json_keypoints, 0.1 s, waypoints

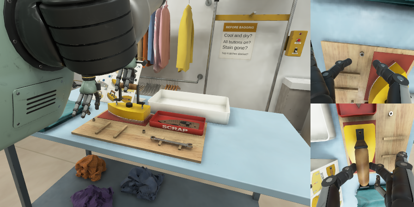R 623 -21 183, -4 1 -100, -100 1 4, 22, tips 0 -20 144, 23 84 143, 0 20 146, -23 81 144. L 516 124 75, 0 -2 -100, 100 1 0, 48, tips 0 33 145, 23 -102 129, 0 -32 146, -23 -101 131. Base. Camera -168 -405 417, 89 28 -35, 31 -95 3
{"right": {"points": [627.1, -21.6, 302.5, 643.8, -21.1, 181.8, 601.7, -20.6, 183.3], "thumb": [0.0, -19.6, 144.1], "index": [23.0, 84.3, 143.0], "middle": [0.0, 20.2, 146.0], "ring": [-23.0, 81.0, 144.3]}, "left": {"points": [515.5, 126.3, 195.0, 549.9, 124.7, 75.1, 482.2, 123.7, 74.8], "thumb": [0.0, 33.5, 145.3], "index": [23.0, -102.4, 129.3], "middle": [0.0, -31.9, 146.5], "ring": [-23.0, -101.2, 130.5]}, "base": [0.0, 0.0, 0.000]}

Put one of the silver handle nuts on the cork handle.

{"right": {"points": [627.3, -21.9, 293.9, 637.0, -21.3, 173.5, 609.0, -20.9, 174.5], "thumb": [0.0, 9.4, 129.1], "index": [23.0, 88.6, 140.0], "middle": [0.0, -25.8, 117.1], "ring": [-23.0, 80.9, 144.4]}, "left": {"points": [515.4, 126.0, 189.6, 545.4, 124.5, 69.8, 486.5, 123.5, 69.5], "thumb": [0.0, 26.8, 145.3], "index": [23.0, -100.9, 130.3], "middle": [0.0, -26.1, 146.5], "ring": [-23.0, -101.6, 129.7]}, "base": [0.0, -0.8, 0.000]}
